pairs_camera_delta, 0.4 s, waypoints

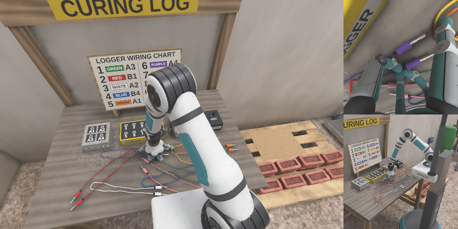R -93 238 961, 0 64 77, 5 77 -64, 1, tips 0 -9 132, 105 -34 136, 7 9 133, -4 4 133, -100 -32 140. Base. Camera 896, 0 -64 -76

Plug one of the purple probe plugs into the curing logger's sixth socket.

position x=+27 y=+8 z=-14 rotation rx=-0.3 ry=+0.1 rz=+0.0 grip=-1 thumb thumb_x=+0 thumb_y=+3 thumb_z=-2 index index_x=-4 index_y=+1 index_z=+3 middle middle_x=-2 middle_y=-2 middle_z=-2 ring ring_x=+3 ring_y=-2 ring_z=-2 little little_x=-1 little_y=-1 little_z=-2 | base forward=+0 left=+0 turn_left=+0.0
